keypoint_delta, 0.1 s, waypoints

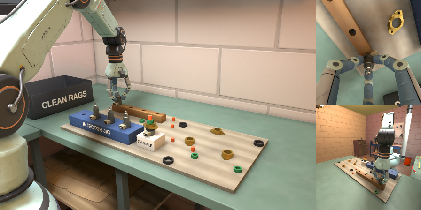R -176 322 1049, 0 100 -1, -100 0 10, 24, tips 0 -19 146, 17 10 147, -18 11 147. Base. Camera 398, -1 33 94, 100 2 0

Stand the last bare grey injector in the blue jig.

R500501499490499502508499500t500505500i495498500m504497500 B500500500
